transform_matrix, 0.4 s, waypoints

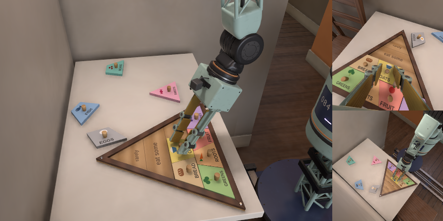R 656 65 52, 45 13 -88, 26 -97 0, 44. Camera 787 665 698, -11 -75 -65, -99 14 0
matrix: 0.853 0.260 0.452 0.656 0.228 -0.966 0.125 0.065 0.469 -0.004 -0.883 0.052; gripper: 0.044

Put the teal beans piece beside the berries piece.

matrix: 0.864 0.175 0.473 0.673 0.152 -0.985 0.087 0.019 0.481 -0.003 -0.877 0.093
